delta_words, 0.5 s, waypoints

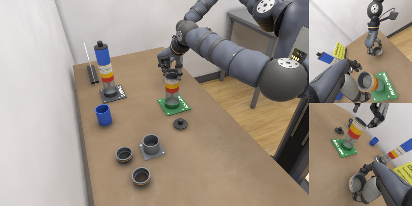R 60 577 958, 0 100 0, -68 0 -74, 51, tips 15 12 125, 24 78 125, 6 78 125, -10 40 60, -21 40 55. L 48 455 755, 0 100 0, 54 0 -84, 71, tips 15 -3 124, 24 -89 125, 6 -89 125, -10 -40 66, -22 -39 59. Camera 630, -3 63 78, 100 5 0

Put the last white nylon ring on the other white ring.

R left 2 up 107 near 48 ccw 11 close 15t501519497i499490499m500492498r500501496l500501497 L right 42 up 22 near 101 tipaway 0 open 1t500500500i500500500m500499500r500500500l501500500
